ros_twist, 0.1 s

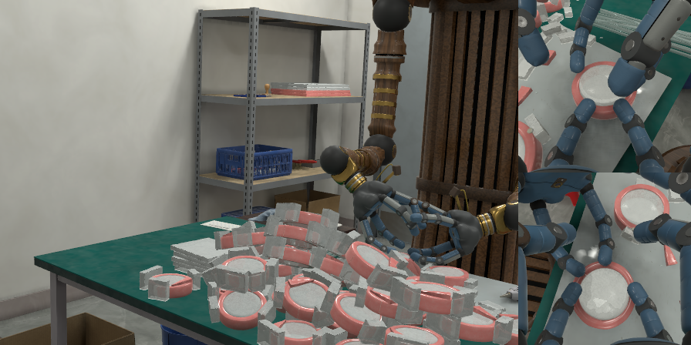R 473 73 91, -18 73 -66, 80 -28 -53, 94, tips 0 -56 179, 57 0 179, 0 57 179, -58 0 179. L 450 85 64, 58 -74 -34, -41 -62 67, 152, tips 0 142 158, 140 0 160, 0 -30 179, -30 -1 179. Camera 2014 884 520, -75 -65 -16, -66 75 4

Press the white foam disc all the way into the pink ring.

right_twist: {linear: {x: 0.002, y: -0.005, z: -0.009}, angular: {x: -0.10, y: -0.02, z: 0.00}}
right_gripper: {position: 0.072}
right_thumb: {thumb_x: 0.000, thumb_y: 0.033, thumb_z: 0.000}
right_index: {index_x: -0.031, index_y: 0.000, index_z: 0.000}
right_middle: {middle_x: 0.000, middle_y: -0.041, middle_z: 0.000}
right_ring: {ring_x: 0.031, ring_y: 0.000, ring_z: 0.000}
left_twist: {linear: {x: 0.000, y: 0.000, z: 0.000}, angular: {x: 0.00, y: 0.00, z: 0.00}}
left_gripper: {position: 0.154}
left_thumb: {thumb_x: 0.000, thumb_y: 0.000, thumb_z: 0.000}
left_index: {index_x: 0.000, index_y: 0.000, index_z: 0.000}
left_middle: {middle_x: 0.000, middle_y: 0.000, middle_z: 0.000}
left_ring: {ring_x: 0.001, ring_y: 0.011, ring_z: 0.007}
